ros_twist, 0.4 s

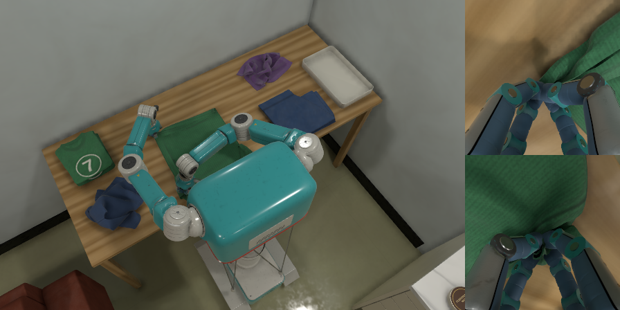R 282 172 807, 0 19 -98, -1 98 19, 2, tips 0 -7 123, 7 0 124, 0 8 124, -11 0 122. L 623 163 804, 14 0 -99, 1 -100 0, 0, tips 0 5 115, 1 0 121, 0 -6 125, -10 0 124. Base. Camera -385 321 2351, 40 -24 -88, -52 -86 0

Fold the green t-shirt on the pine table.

right_twist: {linear: {x: 0.000, y: 0.002, z: -0.008}, angular: {x: 0.00, y: 0.00, z: 0.00}}
right_gripper: {position: 0.000}
right_thumb: {thumb_x: 0.000, thumb_y: 0.000, thumb_z: 0.000}
right_index: {index_x: 0.000, index_y: 0.000, index_z: 0.000}
right_middle: {middle_x: 0.000, middle_y: 0.000, middle_z: 0.000}
right_ring: {ring_x: 0.000, ring_y: 0.000, ring_z: 0.000}
left_twist: {linear: {x: 0.001, y: 0.001, z: -0.004}, angular: {x: 0.01, y: 0.01, z: 0.01}}
left_gripper: {position: 0.000}
left_thumb: {thumb_x: 0.000, thumb_y: 0.000, thumb_z: 0.000}
left_index: {index_x: 0.000, index_y: 0.000, index_z: 0.000}
left_middle: {middle_x: 0.000, middle_y: 0.000, middle_z: 0.000}
left_ring: {ring_x: 0.000, ring_y: 0.000, ring_z: 0.000}
cmd_vel: {linear: {x: 0.000, y: 0.000}, angular: {z: 0.000}}
